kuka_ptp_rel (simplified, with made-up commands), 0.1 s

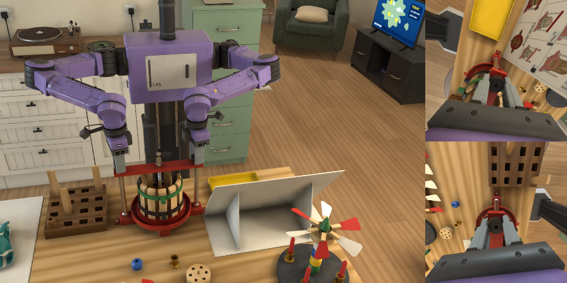R joints 107 51 76 99 -47 -105 -21, 522 -232 247, 1 0 -100, -98 -18 -1, 30. L joints 102 17 82 82 -46 -105 18, 525 18 246, 1 0 -100, 98 18 1, 31. Torso joints 797. Base. Camera 1557 -207 1019, -80 22 -56, 24 97 3

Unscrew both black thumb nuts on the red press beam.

R: PTP_REL {A1 -1.66, A2 0.14, A3 2.01, A4 -0.09, A5 -0.26, A6 -1.21, A7 -11.41}
R: GRIP(0.6)
L: PTP_REL {A1 1.15, A2 -0.34, A3 -1.57, A4 -0.14, A5 0.86, A6 1.22, A7 11.21}
L: GRIP(0.0)
